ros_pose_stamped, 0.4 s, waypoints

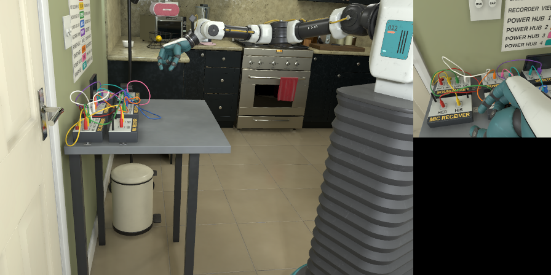R 496 -652 1091, 47 39 -79, 64 -77 0, 11, tips 15 28 125, 15 66 125, 6 44 74, -10 40 66, -22 39 59. Base. Camera 1197 620 1338, -55 -76 -34, -82 56 6
pose: {position: {x: 0.4964, y: -0.6523, z: 1.0905}, orientation: {x: -0.888, y: -0.324, z: -0.306, w: 0.110}}
gripper: {position: 0.0111}
thumb: {thumb_x: 0.0148, thumb_y: 0.0285, thumb_z: 0.1246}
index: {index_x: 0.0150, index_y: 0.0656, index_z: 0.1254}
middle: {middle_x: 0.0065, middle_y: 0.0435, middle_z: 0.0740}
ring: {ring_x: -0.0097, ring_y: 0.0400, ring_z: 0.0658}
little: {little_x: -0.0215, little_y: 0.0392, little_z: 0.0594}
base: {forward: 0.0000, left: 0.0000, turn_left: 0.000}

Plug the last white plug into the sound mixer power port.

pose: {position: {x: 0.4967, y: -0.6525, z: 1.0902}, orientation: {x: -0.888, y: -0.323, z: -0.307, w: 0.111}}
gripper: {position: 0.0110}
index: {index_x: 0.0147, index_y: 0.0658, index_z: 0.1251}
middle: {middle_x: 0.0064, middle_y: 0.0434, middle_z: 0.0737}
ring: {ring_x: -0.0098, ring_y: 0.0407, ring_z: 0.0651}
little: {little_x: -0.0209, little_y: 0.0398, little_z: 0.0583}
base: {forward: 0.0001, left: -0.0001, turn_left: 0.000}
